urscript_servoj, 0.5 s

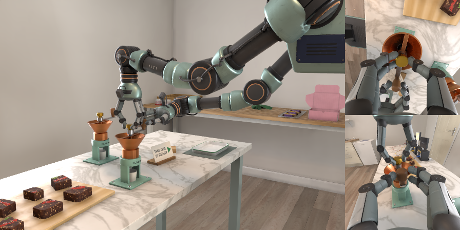R joints 33 -4 50 79 -74 -5, 631 23 206, 21 96 -17, 98 -21 0, 24, tips 0 -21 145, 12 19 147, -12 20 146. L joints 49 -14 56 -9 -106 -166, 636 112 209, -1 0 -100, 99 11 -1, 19, tips 0 19 145, 12 -17 146, -12 -18 147. Torso joints 842. Base. Camera 14 1005 422, 45 -88 -16, -89 -46 1
servoj([0.5762, -0.0643, 0.8648, 1.3708, -1.2969, -0.0912]) # right
rq_move(207) # right
set_thumb([0.000, -0.021, 0.145]) # right
set_index([0.012, 0.019, 0.147]) # right
set_middle([-0.012, 0.020, 0.146]) # right
servoj([0.8581, -0.2420, 0.9719, -0.1625, -1.8439, -2.8954]) # left
rq_move(216) # left
set_thumb([0.000, 0.019, 0.145]) # left
set_index([0.012, -0.017, 0.146]) # left
set_middle([-0.012, -0.018, 0.147]) # left
set_torso([0.842])
set_base([0.000, 0.000, 0.0000])

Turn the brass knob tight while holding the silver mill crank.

servoj([0.5771, -0.0642, 0.8631, 1.3711, -1.2967, -0.0918]) # right
set_index([0.012, 0.020, 0.147]) # right
set_middle([-0.012, 0.020, 0.147]) # right
servoj([0.8548, -0.2388, 0.9781, -0.1571, -1.8455, -2.0714]) # left
rq_move(188) # left
set_thumb([0.000, 0.026, 0.145]) # left
set_index([0.012, -0.025, 0.146]) # left
set_middle([-0.012, -0.025, 0.147]) # left
